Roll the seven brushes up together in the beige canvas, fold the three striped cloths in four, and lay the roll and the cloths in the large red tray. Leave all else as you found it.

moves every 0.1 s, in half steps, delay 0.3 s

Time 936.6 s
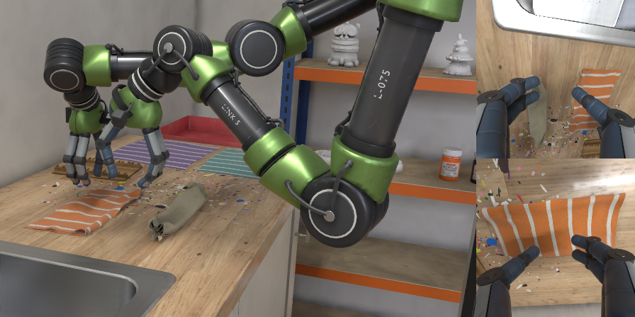C515 R428583517500600500473500404044t500469645i512530646m488530646e508516514 L456570477490599503404489527044t500531646i512470647m488470646e540563432

R506498502
hold
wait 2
R506496502 L502498502
hold
hold
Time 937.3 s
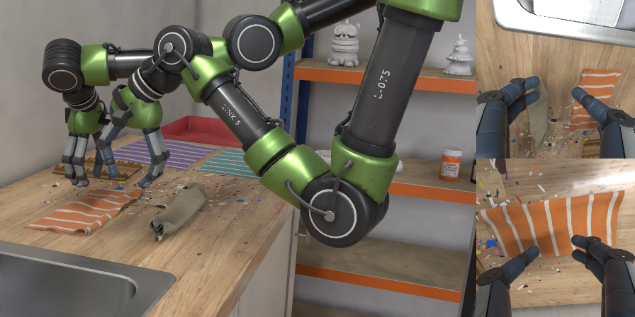C515 R428584517500600500470500405044t500469645i512530646m488530646e507514514 L456570477490599503404490527044t500531646i512470647m488470646e540563433

L502500502
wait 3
R504502502 L502502502
R504516502e496512500 L502516502e496516502
R504534502e496530500 L504534500e496534502
R504550500e496544500 L504552500e498550500
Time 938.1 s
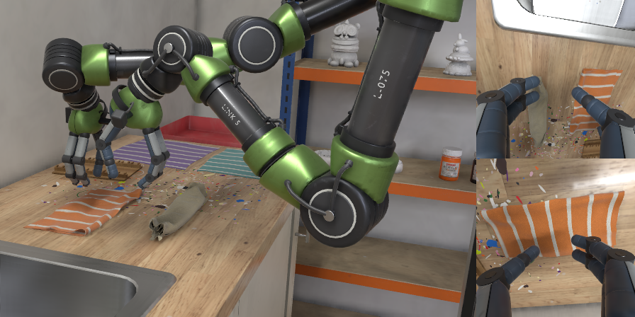C515 R428584517500600500470500405044t500469645i512530646m488530646e507515514 L456570477490599503404490527044t500531646i512470647m488470646e540563433

R504556500e496546500 L502556500e498554500
R502552500e496548500 L502552500e496554502
R504538500e498542500 L502538500e492544505
hold
L502506502
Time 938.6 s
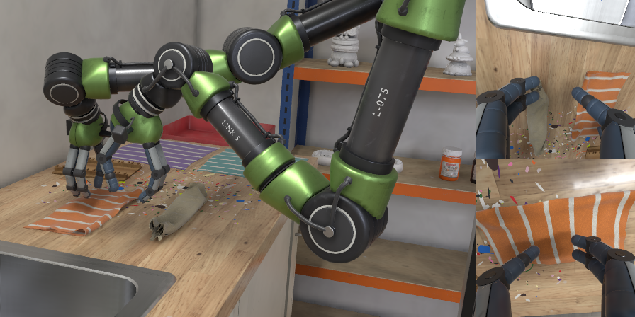C515 R428591517500600500470500405044t500469645i512530646m488530646e507521514 L456577477490599503404490527044t500531646i512470647m488470646e541570432

hold
hold
R508504501
R510508501498500500500
R512512499
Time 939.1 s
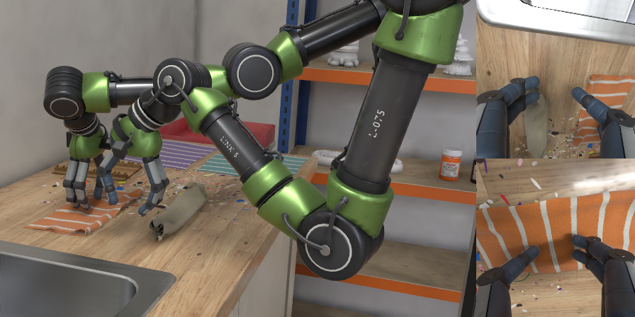C515 R428596517500600500470500405044t500469645i512530646m488530646e507527514 L456582477490599503404490527044t500531646i512470647m488470646e540576433

R512512499
R510508499
R508506499
hold
hold
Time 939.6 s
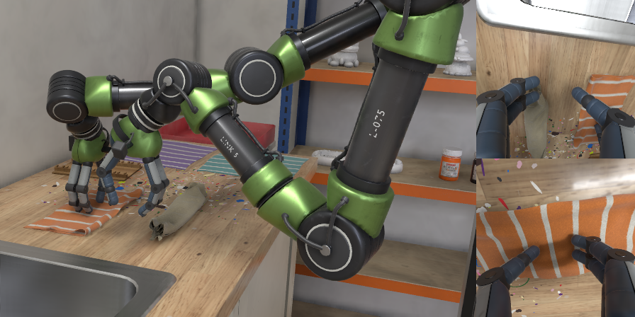C515 R429598517500600499470499405044t500469645i512530646m488530646e509529515 L456582477490599503404490527044t500531646i512470647m488470646e540576433

hold
Rt500505500i500495500m500495500
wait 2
Rt500505500i500496500m500495500
Rt500505500i500496500m500495500
Ri500496500
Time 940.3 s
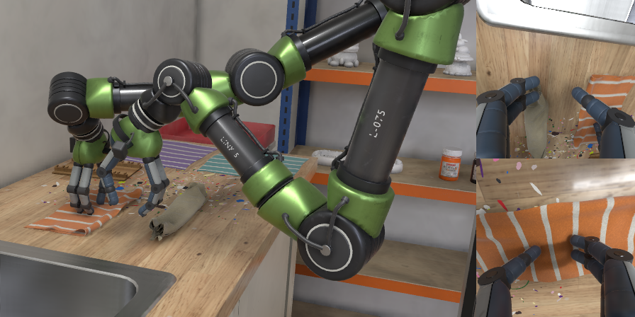C515 R430599516500600499470499405041t500471645i512528646m488528646e509530514 L456582477490599503404490527044t500531646i512470647m488470646e540576433

Rt500505500i500496500m500495500
Rt500504500i500496500m500495500
Rt500504500i500496500m500495500
Rt500504500i500496500m500495500
Rt500504500i500496500m500495500
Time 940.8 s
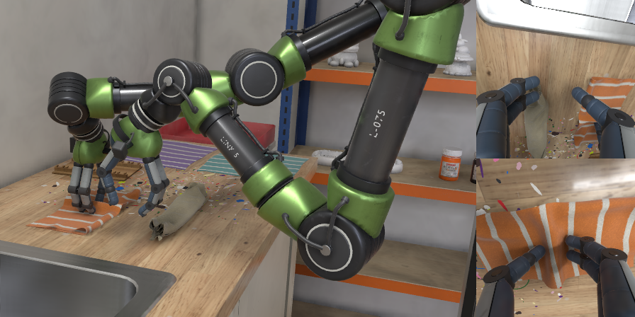C515 R430599516500600499470499405028t500477645i512522646m488522646e509530514 L456582477490599503404490527044t500531646i512470647m488470646e540576433

Rt500504500i500496500m500495500
Rt500504500i500496500m500495500
Rt500504500i500496500m500495500
Rt500504500i500496500m500495500
Rt500505500i500496500m500495500
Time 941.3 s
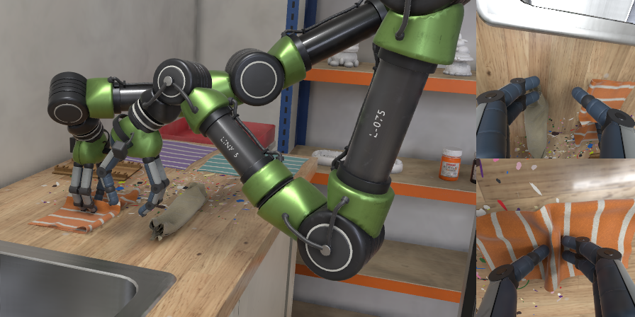C515 R430599516500600499470499405015t500483645i512516646m488515647e509530514 L456582477490599503404490527044t500531646i512470647m488470646e540576433

Ri500495500m500495500
Rt500505500i500495500m500494500
Rt500505500i500495500m500494500
Rt500505500i500495500m500494500
Rt500501500i500494500m500494500
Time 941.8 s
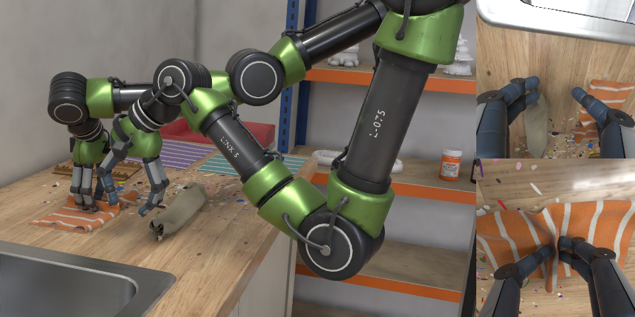C515 R429599516500600499470499405004t500488645i512511646m488509647e509530514 L456582477490599503404490527044t500531646i512470647m488470646e540576433

Ri500494499m500494499
Rt500501499i500493499
Rt500507497i500496498m500495497
Rt500511496i500494497m500493496
Rt500513495i500493496m500492496
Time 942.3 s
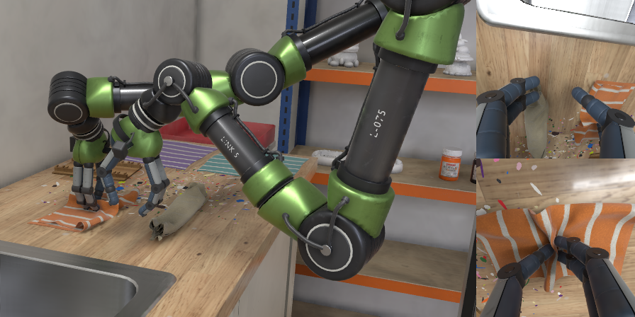C515 R429598516500600499470499405000t500490647i512507648m488505648e509530514 L456582477490599503404490527044t500531646i512470647m488470646e540576433

hold
hold
Rt500513495i500492496m500490496
Rt500518491i500488494m500486493
Rt500519490i500486493m500485492
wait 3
R506496502
R506490502
R504482502500500502500
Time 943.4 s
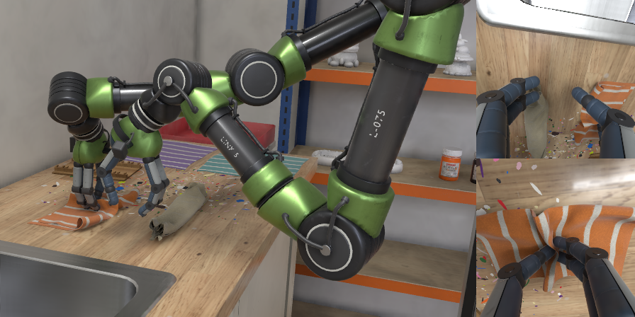C515 R429599516500600499470499405000t500492646i512505647m488504647e509530514 L456582477490599503404490527044t500531646i512470647m488470646e540576433

R504474500
R504468500
R504462500
R502458502502500502500
R504452502
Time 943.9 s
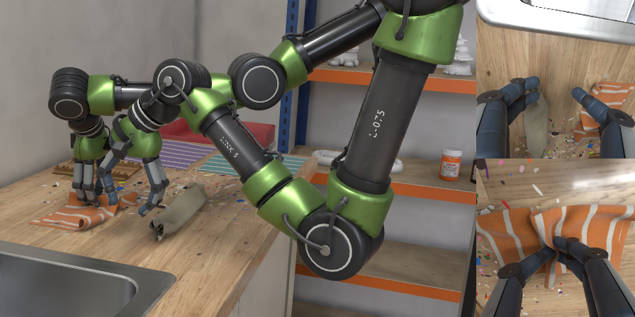C515 R430596516499600499470499405000t500492645i512505647m488504647e510532515 L456582477490599503404490527044t500531646i512470647m488470646e540576433

R504446502502496504500
R504440504502490504500
R505434508502486504500
R505430514502484504500
R507434522502478504500
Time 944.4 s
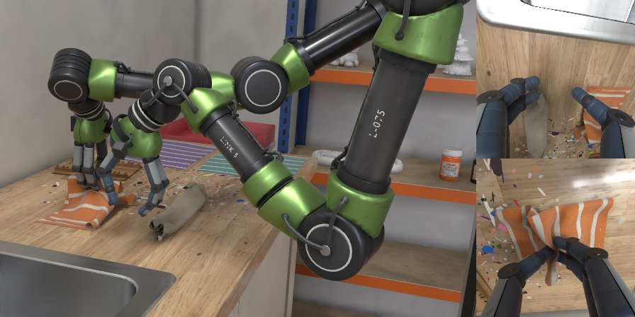C515 R430587517498600500471500404000t500492645i512504647m488504647e511534515 L456582477490599503404490527044t500531646i512470647m488470646e540576433

R510442529504472504500
R510454535504466504500
R513466541504462504500
R513478547504460504500
R516482553506460504500
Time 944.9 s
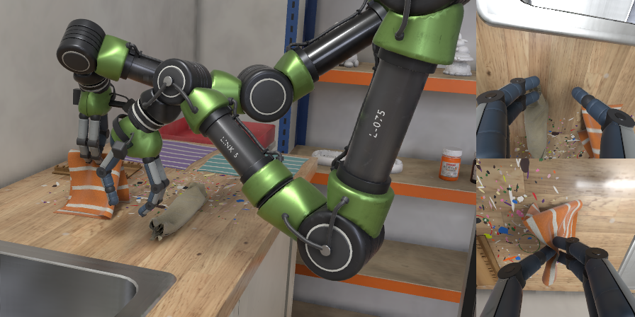C515 R430575520495600501484501401000t500492645i512504647m488504647e514538515 L456582477490599503404490527044t500531646i512470647m488470646e540576433

R516486559506460504500
R518488565506460504500
R519490567504460504500
R521492569504460504500
R521494567504458504500
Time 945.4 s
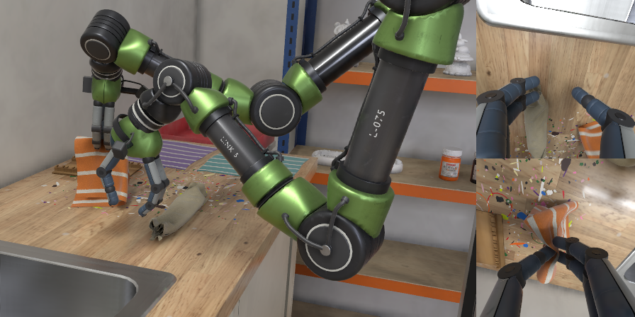C515 R433569531492600503514504401000t500492645i512504647m488504647e519545520 L456582477490599503404490527044t500531646i512470647m488470646e540576433

R521496567506458504500
R519496567506460502500
R518496565506460502500
R519498567506460502500
R519500567506460502500
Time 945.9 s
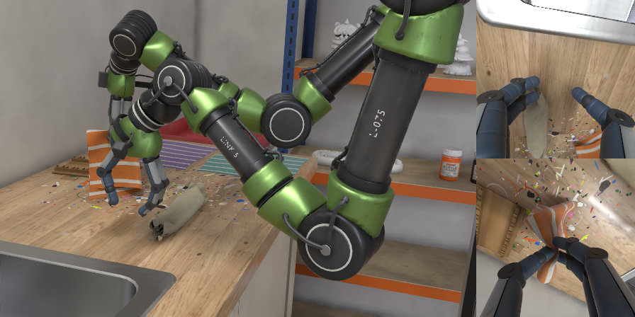C515 R436568545489599503543508410000t500492645i512504647m488504647e526553527 L456582477490599503404490527044t500531646i512470647m488470646e540576433

R519500567506460502500
R518500563506462502500
R518500561506464502500
R518500557506466502500
R516502553504470502500
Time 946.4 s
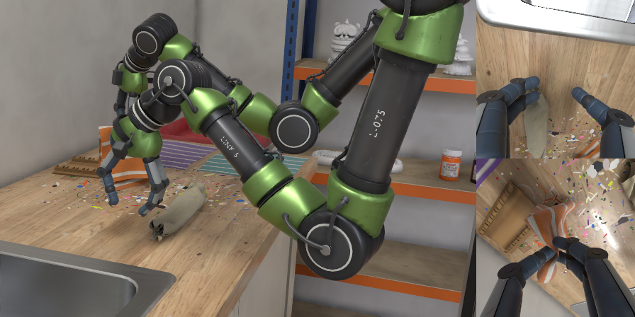C515 R439568558488599504566511426000t500492645i512504647m488504647e532558534 L456582477490599503404490527044t500531646i512470647m488470646e540576433

R515502547504472500500
R513502541504476500500
R512502535504480500500
R510502531502482502500
R510502525502486502500
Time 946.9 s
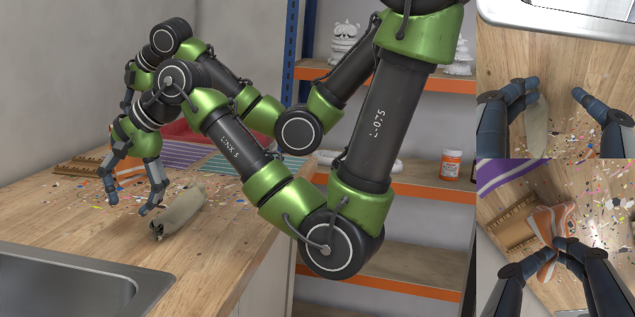C515 R442569570486599504581514443000t500492645i512504647m488504647e536560540 L456582477490599503404490527044t500531646i512470647m488470646e540576433

R507502520502488500500
R507500514500492500500
R505500508500494500500
hold
hold
